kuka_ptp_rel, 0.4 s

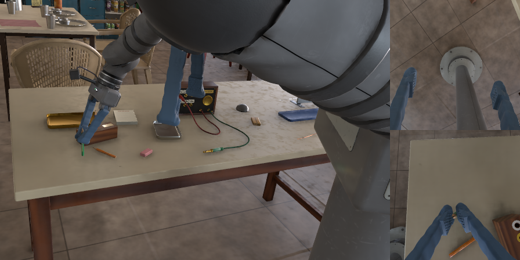R joints 105 -19 138 80 -68 -64 -87, 680 -251 70, 33 27 -90, 64 -77 0, 5. L joints 113 31 -86 117 -104 116 -142, 383 72 336, 0 0 -100, -20 -98 0, 124. Camera 333 629 545, 4 -91 -42, -99 -10 11

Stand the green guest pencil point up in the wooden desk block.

R: PTP_REL {A1 3.33, A2 -0.89, A3 -0.96, A4 1.42, A5 -1.33, A6 -2.68, A7 2.77}
R: GRIP(0.0)
